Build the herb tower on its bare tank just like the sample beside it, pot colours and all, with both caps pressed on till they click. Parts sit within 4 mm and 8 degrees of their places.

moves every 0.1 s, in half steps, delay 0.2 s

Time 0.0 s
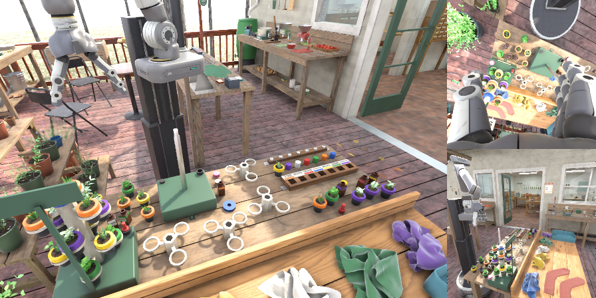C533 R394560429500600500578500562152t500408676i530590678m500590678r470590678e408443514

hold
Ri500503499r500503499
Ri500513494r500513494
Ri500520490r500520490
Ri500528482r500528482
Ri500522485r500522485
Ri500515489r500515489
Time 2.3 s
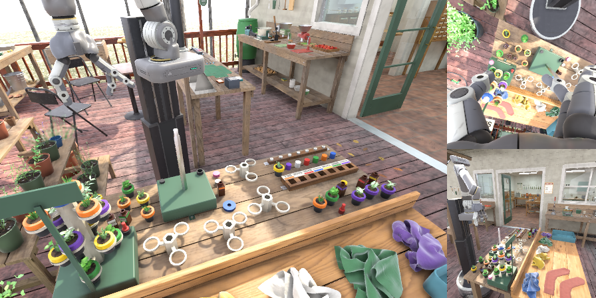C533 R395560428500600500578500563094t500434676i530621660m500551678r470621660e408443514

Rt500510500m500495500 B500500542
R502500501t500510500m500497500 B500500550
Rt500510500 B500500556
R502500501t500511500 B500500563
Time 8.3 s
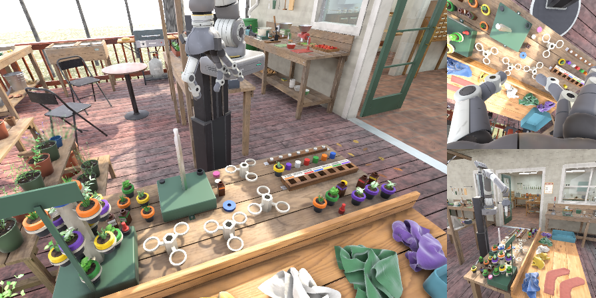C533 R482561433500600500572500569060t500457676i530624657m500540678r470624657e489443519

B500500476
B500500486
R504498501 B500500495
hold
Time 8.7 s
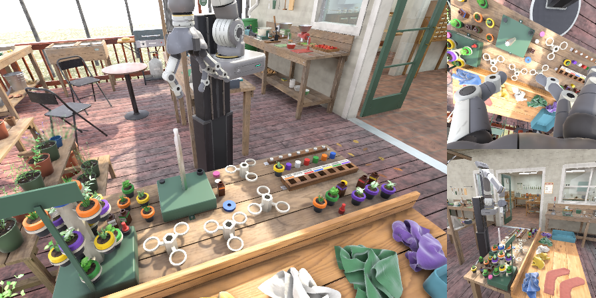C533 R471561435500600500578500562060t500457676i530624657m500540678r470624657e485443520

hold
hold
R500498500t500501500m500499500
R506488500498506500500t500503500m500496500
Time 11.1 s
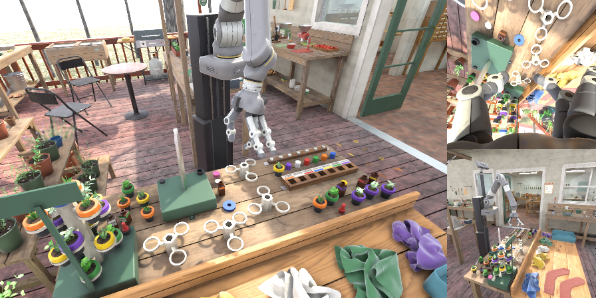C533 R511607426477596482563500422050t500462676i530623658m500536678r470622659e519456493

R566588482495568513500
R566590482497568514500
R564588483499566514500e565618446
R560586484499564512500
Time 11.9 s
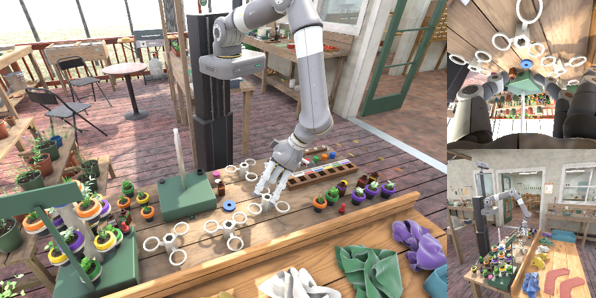C533 R537644421454588515470500405050t500462676i530623658m500536678r470622659e553502471

R507538496498508500500
hold
R500500500499500498500
hold
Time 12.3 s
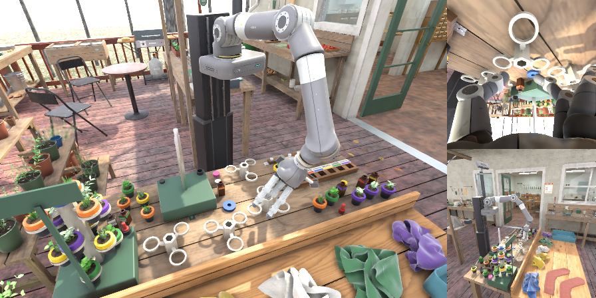C533 R541656420454586522456500410050t500462676i530623658m500536678r470622659e555521466

hold
hold
R500522500
R498546500
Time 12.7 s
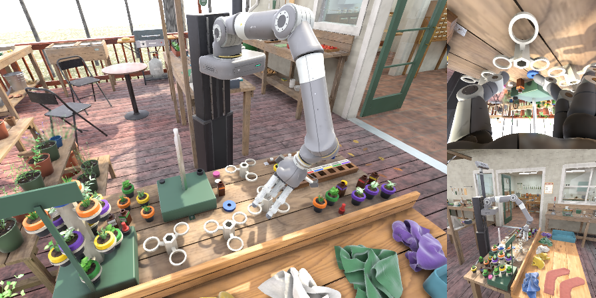C533 R541656420455587522456500410050t500462676i530623658m500536678r470622659e554520466

R498552501
R498542500500500500500t500504500m500496500r500503497
R500528500t500505500m500495500
R500514500
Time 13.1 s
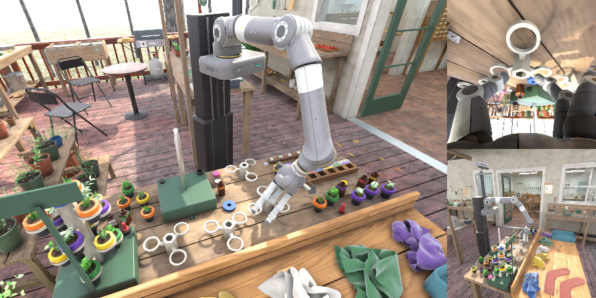C533 R540665420455587522456500410050t500462676i530623658m500536678r470622659e554527465

R500506500t500505500m500495500r500503497
R500504500t500505500m500495500
Rt500505500
Rt500505500m500495500
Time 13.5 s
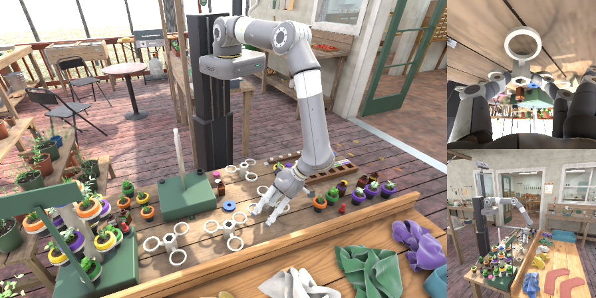C533 R540668420455587522456500410039t500468676i530623658m500530678r470621660e554532465

Rt500503499i500501499m500495499r500503497
Rt500507498i500498502m500487496r500500499
R500496500t500513495i500494505m500479492r500496503
R500474500i500491507m500478492r500494505
R498448500t500515495i500491507m500478492r500494504
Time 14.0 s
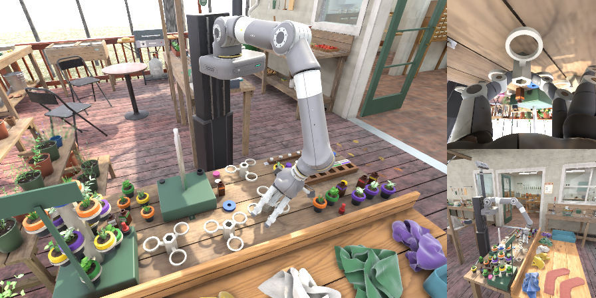C533 R540668420455587522456500410033t500471676i530622660m500527678r470618663e554532465

R484428500500504500500t500514496i500494505r500496503
R465416501500508500500i500497502r500497502
R434410502500512500500r500495503
R406412503502518500500i500498501r500497502e444418492
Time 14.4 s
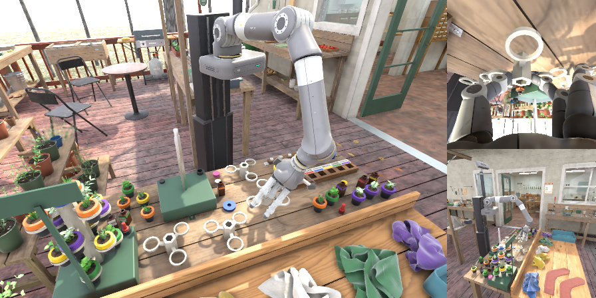C533 R538656420456587522455500411032t500471675i530610669m500527677r470611668e554522466

R394416502502522500500i500497502r500497502
R390418501502522500500i500497502r500496502
R392418502502522500500i500496502r500498501
R393416500501524502500i500499501r500498501
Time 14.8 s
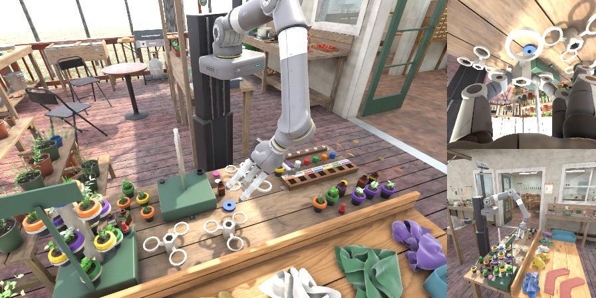C533 R517636420460587528443500418032t500471675i530607671m500527677r470607671e543503465

R396412496501524502500i500499500r500497502
R400408495502524500500i500499501
R411400494502524500500i500502499
R421392494502524500500r500500499
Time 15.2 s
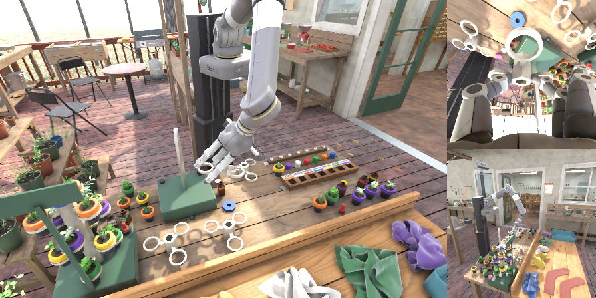C533 R494617420465587535429500429032t500471675i530604673m500527677r470603673e530490466

R430384499501524502500
R438384507501524502500r500500499
R433392527502526500500r500496502
R424408547502528500500r500494503
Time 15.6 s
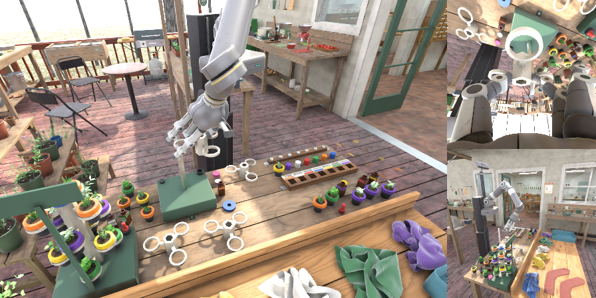C533 R477592419472587541417500444032t500471675i530606672m500527677r470601673e519479470

R419438558502526500500
R424468557502522500500
R446502542502516500500e467492506
R469524523502508500500
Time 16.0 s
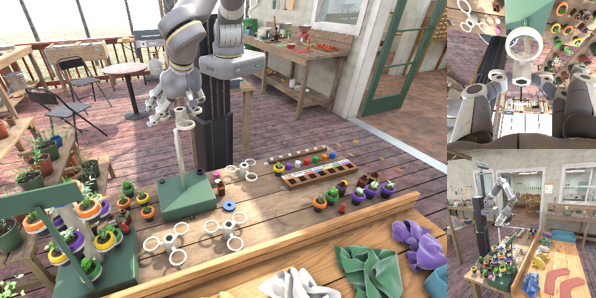C533 R460575430481587546408500462032t500471675i530606672m500527677r470596676e510469477

R487520509
hold
R502500500500500502500
hold
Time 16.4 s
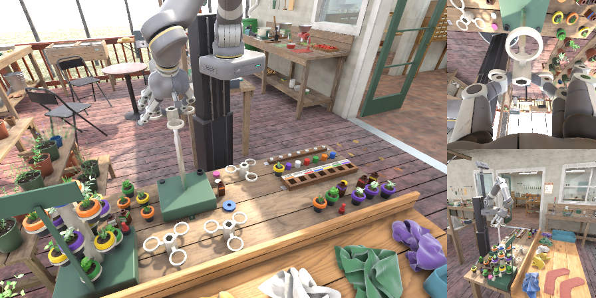C533 R454578434484586548406501467032t500471675i530606672m500527677r470596676e505468477

hold
hold
hold
R502510500
R504522501
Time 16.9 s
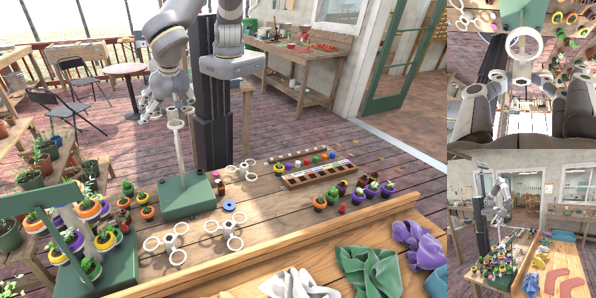C533 R454578434483586547406500467032t500471675i530606672m500527677r470596676e506468477

R502530500
R500532500500498500500
R500532502
R501532502
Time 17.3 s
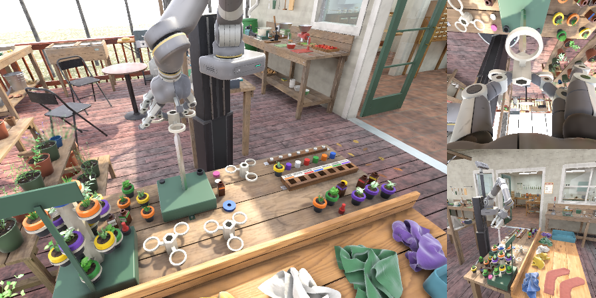C533 R455582434483586547406500467032t500471675i530606672m500527677r470596676e506470475

R500538500
R498546500
R500564500
R500580500
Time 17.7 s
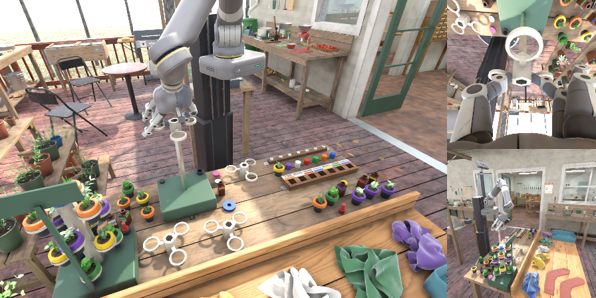C533 R455590435483586547406500466032t500471675i530606672m500527677r470596676e506474472

R500588500
R500590498
R500590500
R500590500
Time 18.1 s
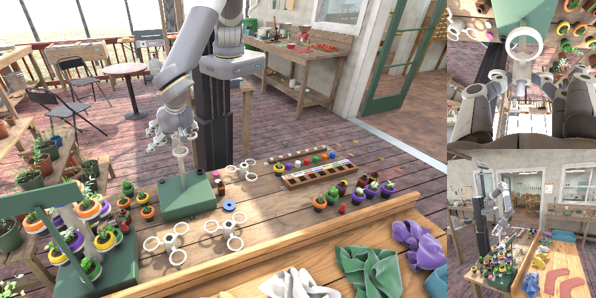C533 R454607435483586548406500466032t500471675i530606672m500527677r470596676e505483466

R500590500
R500590500
R500590500
R502586500
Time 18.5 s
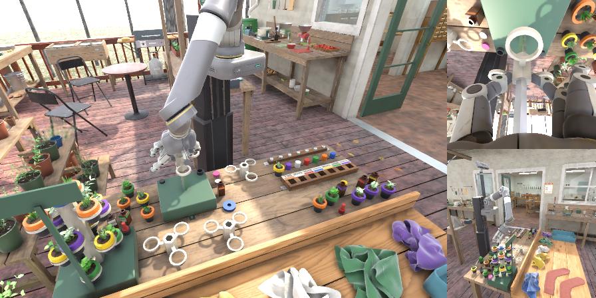C533 R454628434483586548406500466032t500471675i530606672m500527677r470596676e503497458

R502574500
R500556500
R500536500
R500522500t500510497i500501499m500483495r500499500
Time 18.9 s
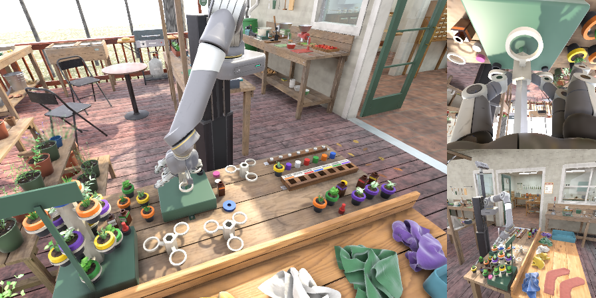C533 R455647434483586548406500466032t500471675i530606672m500527677r470596676e502511454

R500512500t500504499i500501500m500494499
Rt500499500m500501500r500501500
R500500500t500498500i500501499m500502500r500501500
R500502500t500497500m500503500
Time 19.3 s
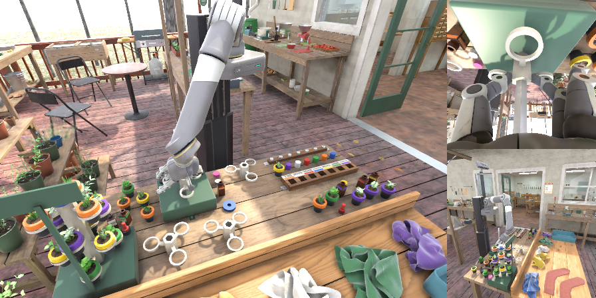C533 R454653434483586548406500466033t500471675i530605672m500527678r470595676e501516453

Rt500496500m500504500
Rt500492500i500509494m500507500r500514492
Rt500494500i500514490m500505500r500517490
Rr500516490
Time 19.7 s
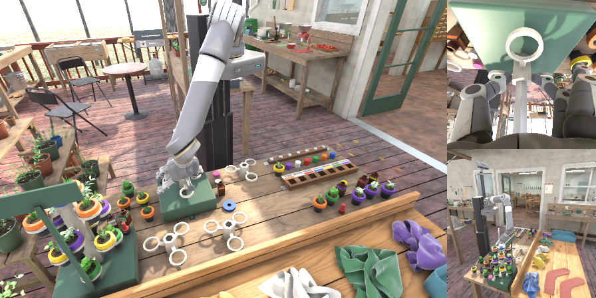C533 R454654434483586547406500466039t500468676i530606672m500531678r470596676e501516453

Ri500510492m500501500r500516489
R503490495t500493500i500507494m500507500r500513490e494494500
R507472481t500493500
R510458468i500503497
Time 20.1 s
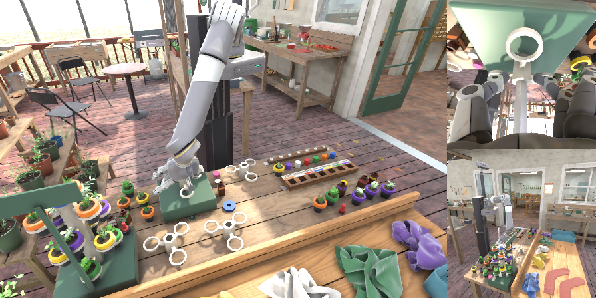C533 R454653434483586547406500466050t500462676i530619662m500535678r470615665e501516453

R512450460500502500500r500504496
R501452457496504499500
R475462461489508495500i500504496
R443478465477516492500r500503497
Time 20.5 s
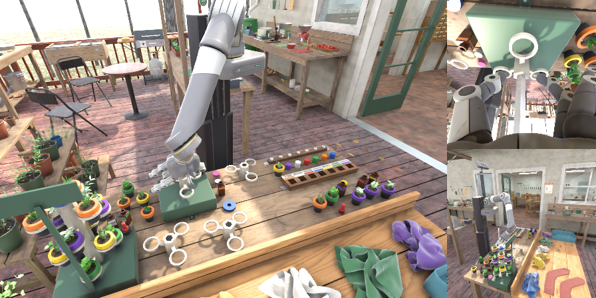C533 R457645428483587547406500467062t500456676i530622659m500542678r470620661e501512453

R409492467465524491500
R388506472459528492500
R375512473454530493500r500503497
R371516474452532496500
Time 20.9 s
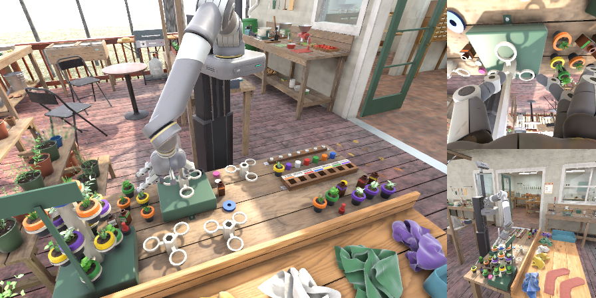C533 R445640419492594534402500478063t500456676i530622660m500542678r470620661e490507456

R371516474451532500500r500503497
R373518470452532502500r500503497
R375518464453532505500r500506494
R376520460457532508500
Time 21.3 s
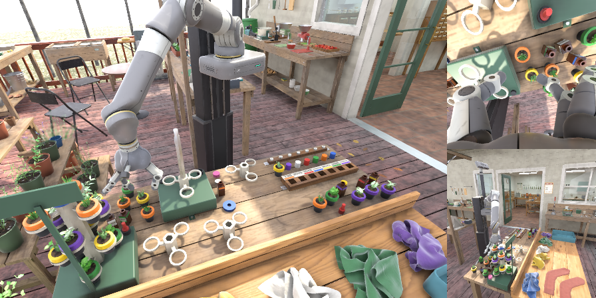C533 R418643412500600501400500501063t500456676i530622660m500542678r470618663e466505463

R379524457463532509500
R386528455467530510500
R395536457468526511500
R418544467475522510500
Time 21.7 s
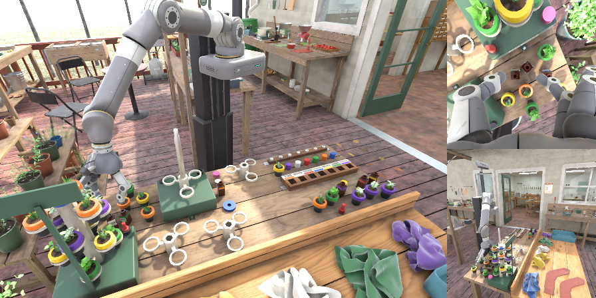C533 R390647402493596472403500525063t500456676i530622660m500542678r470618662e447514472

R450550479486514507500
R478542488493506504500
R495524495
hold
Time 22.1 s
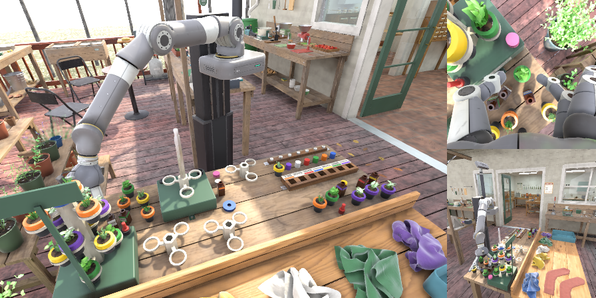C533 R372656394482589459408500540063t500456676i530622660m500542678r470619662e439531475

hold
hold
hold
hold
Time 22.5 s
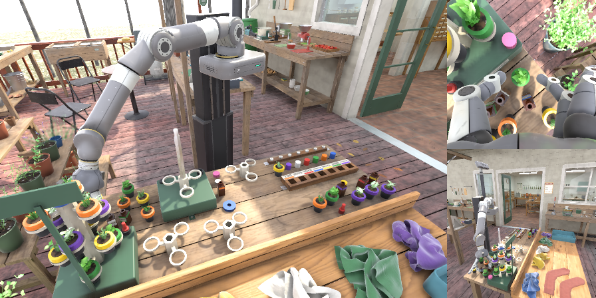C533 R372659393481588457409500541063t500456676i530622660m500542678r470619662e439534476

hold
hold
R500522500
R500546502
R501552502
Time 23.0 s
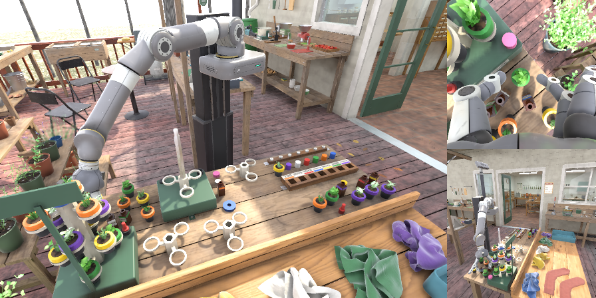C533 R372659393481588457409500541063t500456676i530622660m500542678r470619662e439534476

R500542500t500504500i500503497m500496500
R502528500t500505500m500495500
R502514500
R500506500t500505500m500495500
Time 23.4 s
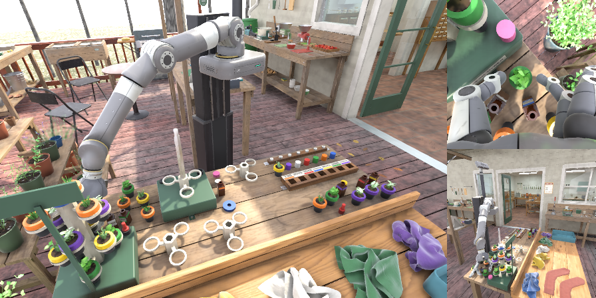C533 R372670393481589458409500540060t500457676i530621660m500541678r470619662e439545476

R500504500t500505500m500495500
Rt500505500m500495500
Rt500505500m500495500
Rt500501500m500497500
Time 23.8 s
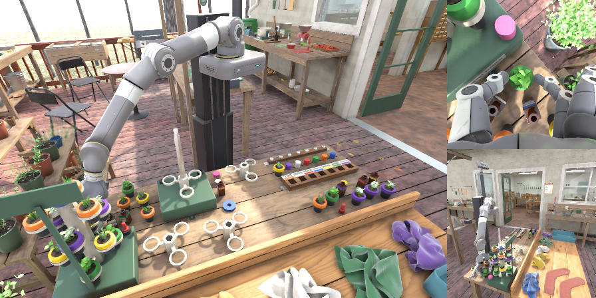C533 R372672393481588457409500541049t500462676i530621660m500535678r470619662e439547476

Rt500504499i500502498m500492498r500504497
R500496500t500508498i500497502m500486496r500499500
R500476500t500509498i500494505m500485496r500495504
R501454502500502500500t500510498i500493505m500485496r500492506
R506436510500504500500i500495504r500492506
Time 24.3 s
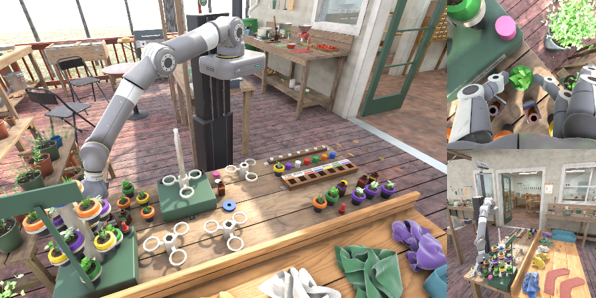C533 R372671393481588457409500541046t500464676i530617664m500533678r470619662e439547476

R517430521500506500500i500496503r500492505
R530434538500510500500i500494504r500492505
R544444554500514498500i500497502r500492505
R552452563500518498500r500492505
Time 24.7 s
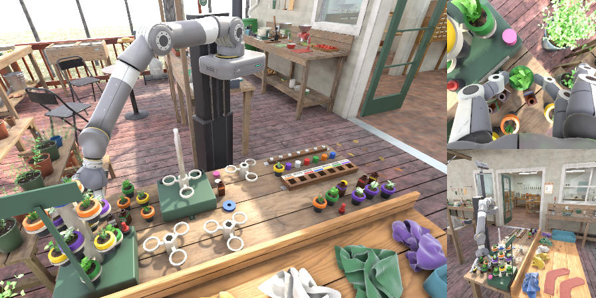C533 R374657396479588457410500544045t500464676i530611669m500533678r470609669e438530476

R560458571500520498500i500499501
R569462579502520499500
R575466587502520499500
R580472590500520498500i500501499e498428549
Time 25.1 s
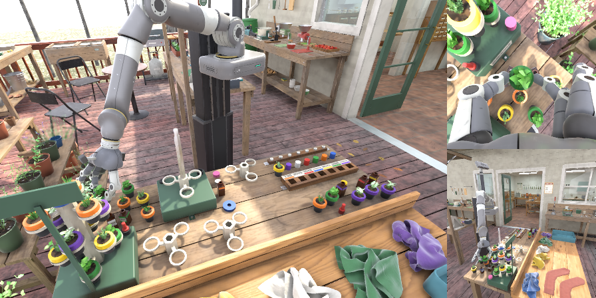C533 R386646411473588461417500556045t500464676i530607671m500533678r470601674e438506482

R584478593500520500500e496440548
R584482593502518500500e497452543
R584484591502518499500i500497502
R587486590500518498500
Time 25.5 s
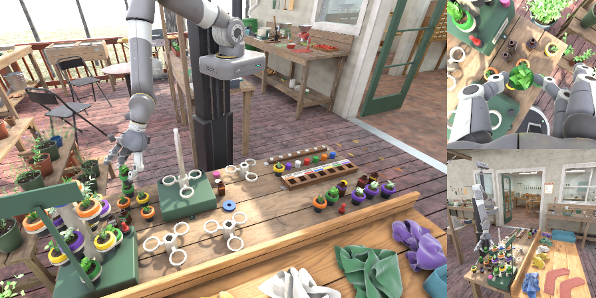C533 R404640432467588465427500568045t500464676i530607671m500533678r470600675e437490493

R590488587500516498500
R595490580500518498500
R606490562500520500500i500501499e518490486
R613494541500522500500e530498462
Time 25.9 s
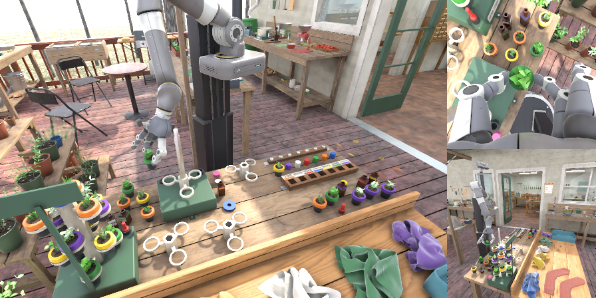C533 R423636452464588470436500577045t500464676i530604672m500533678r470600675e437482501

R618498507502524499500i500500499e550506432
R617504476502524499500i500497501e565514415
R608518455502520500500i500496502e568528410
R589528450500516500500i500494503e562540419
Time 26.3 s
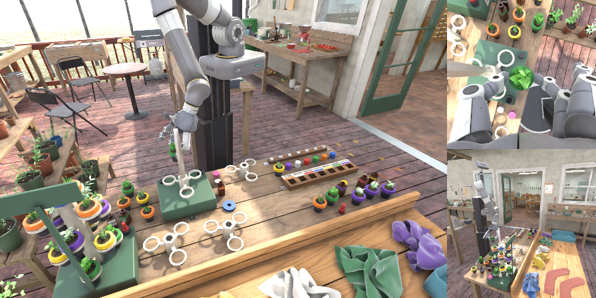C533 R448634458459588476450500587045t500464676i530604672m500533678r470600675e444481493

R556536465500512500500e537544441
R527538482i500495502
R510522494500502498500
R502506499i500497501
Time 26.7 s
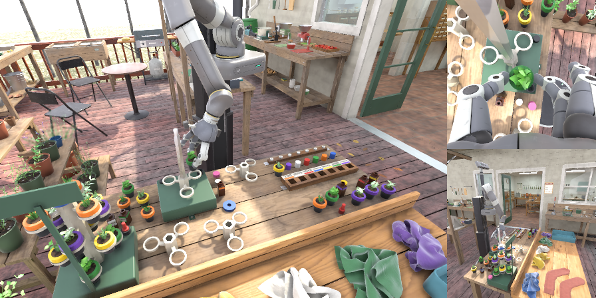C533 R465641450456588481460500592045t500464676i530598675m500533678r470600675e456489477

R500500500
hold
hold
R500502500
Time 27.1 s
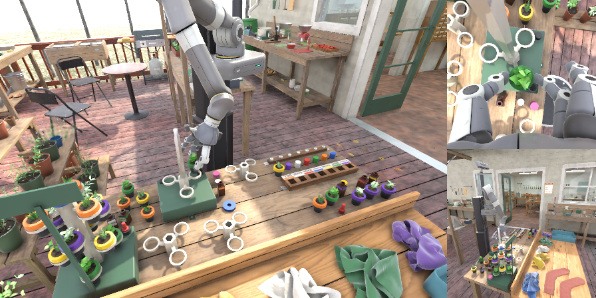C533 R465643449457588482461500592045t500464676i530595676m500533678r470600675e457492474

R500516500
R500530498
R500536498
R502536500e491538485
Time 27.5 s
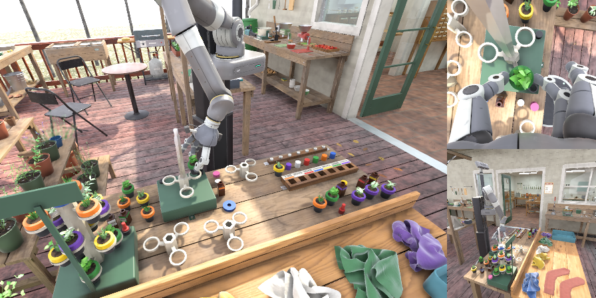C533 R465646449457588482461500592045t500464676i530595676m500533678r470600675e457493474

R500532500e490536489
R498526500t500508498m500489497e494530492
R500516500t500503499m500496499
R502506500t500499500m500501500
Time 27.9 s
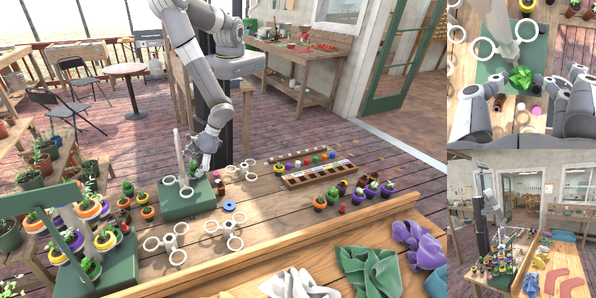C533 R465653449457588482461500592045t500464676i530595676m500533678r470600675e455501470

Rt500498500m500502500
R500500502t500496500m500503500
Rt500495500m500504500
Rt500493500i500514493m500507500r500512493
